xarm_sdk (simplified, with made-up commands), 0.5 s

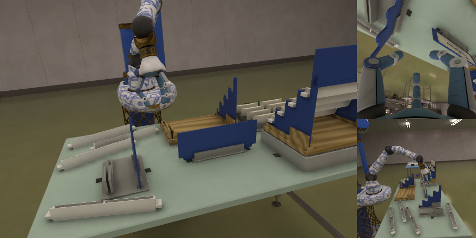R 650 0 256, 32 7 -95, -2 100 7, 64, tips 0 -40 147, 35 20 146, -34 20 146. Base. Camera 1435 -126 492, -91 22 -36, 26 96 -7
arm.set_servo_cartesian([650.0, -0.5, 255.7, 176.1, 18.6, -180.0])
arm.set_gripper_position(381)
arm.move_thumb(0.0, -40.0, 146.7)
arm.move_index(34.6, 19.9, 146.5)
arm.move_middle(-34.2, 20.1, 146.4)
base.move(0.0, 0.0, 0.0)

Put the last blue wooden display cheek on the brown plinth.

arm.set_servo_cartesian([706.6, -101.4, 231.6, 176.1, 18.6, -180.0])
arm.set_gripper_position(382)
arm.move_thumb(0.0, -39.9, 146.7)
arm.move_index(35.1, 20.3, 146.3)
arm.move_middle(-35.0, 20.5, 146.4)
base.move(-0.1, 0.1, 0.0)
